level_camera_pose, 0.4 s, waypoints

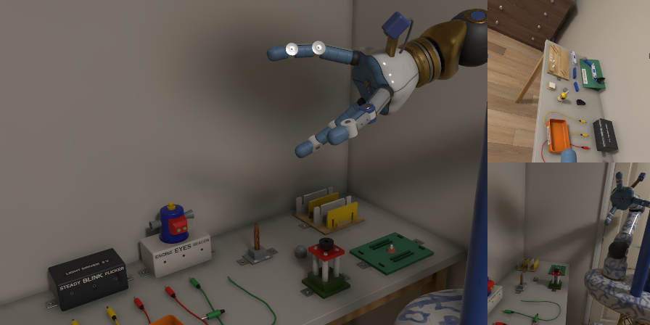R 69 180 633, -91 28 -31, -33 -6 94, 142, tips 0 -82 147, 71 41 147, -71 41 147. Camera 639, -1 36 93, 100 4 0
R517545408409528469467494594142t500500500i500500500m500500500

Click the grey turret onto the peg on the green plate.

R517545413409528469467494594130t500512500i490494500m510494500
